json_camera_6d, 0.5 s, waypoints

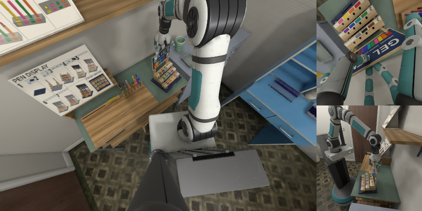R 23 -397 769, -7 32 95, -73 -66 17, 15, tips 0 -15 146, 104 -33 137, 9 13 147, -9 13 147, -104 -34 137. Base. Camera 1706, 0 -36 -93
{"arm": {"position": [0.023, -0.397, 0.769], "rotation": [-0.675, 0.682, -0.282, -0.734, -0.659, 0.165], "gripper": 0.015, "thumb": [0.000, -0.015, 0.146], "index": [0.104, -0.033, 0.137], "middle": [0.009, 0.013, 0.147], "ring": [-0.009, 0.013, 0.147], "little": [-0.104, -0.034, 0.137]}, "base": [0.000, 0.000, 0.000]}

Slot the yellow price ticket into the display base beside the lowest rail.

{"arm": {"position": [0.036, -0.372, 0.733], "rotation": [-0.681, 0.679, -0.273, -0.728, -0.666, 0.161], "gripper": 0.015, "thumb": [0.000, -0.014, 0.146], "index": [0.113, -0.037, 0.129], "middle": [0.009, 0.012, 0.147], "ring": [-0.009, 0.012, 0.147], "little": [-0.112, -0.036, 0.130]}, "base": [0.000, 0.000, 0.000]}
